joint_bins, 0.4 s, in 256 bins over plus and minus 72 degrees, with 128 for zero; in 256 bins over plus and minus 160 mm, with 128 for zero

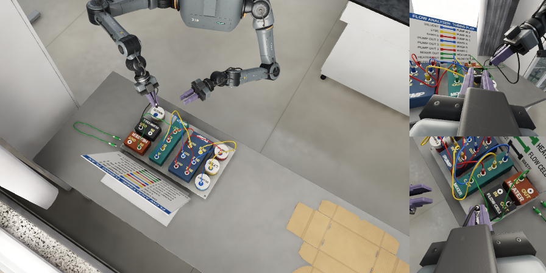R joints 105 53 -92 103 -62 6 100, 586 -194 923, 41 40 -82, 69 -72 0, 11. L joints 28 23 -43 117 -11 -27 41, 547 -61 923, 69 -72 0, -72 -69 0, 20. Torso joints 215. Base. Camera 1344 83 2249, -42 -2 -91, -13 99 4

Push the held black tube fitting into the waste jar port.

120 132 126 130 135 123 123 0 127 129 128 129 128 128 128 54 129 128 128 128
